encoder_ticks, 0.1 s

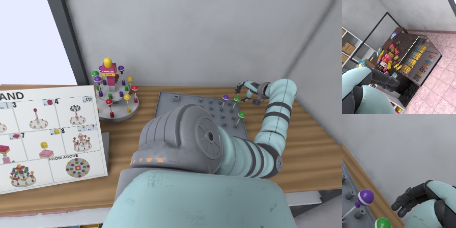R joints -44 20 106 70 103 -79 -27, -259 -728 115, 14 -31 -94, 38 -86 34, 34, tips 13 16 104, 20 62 105, 5 63 105. L joints 106 93 -55 112 135 -113 84, 414 292 456, 1 0 -100, -100 0 -1, 81, tips 13 10 103, 18 -89 104, 3 -90 105. Torso joints 281. Base. Head -85 44. Camera 41 -83 564, 1 -72 -69, -99 -9 8
1545,2279,3259,2848,3219,1154,1740,34,13,16,104,20,62,105,5,63,105,3255,3108,1419,3325,3580,760,3005,81,13,10,103,18,-89,104,3,-90,105,281,0,0,2048,1083,2544

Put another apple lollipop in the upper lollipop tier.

1547,2278,3259,2847,3218,1155,1737,34,13,16,104,20,62,105,5,63,105,3255,3108,1419,3325,3580,760,3005,81,13,10,103,18,-89,104,3,-90,105,281,0,0,2048,1083,2544
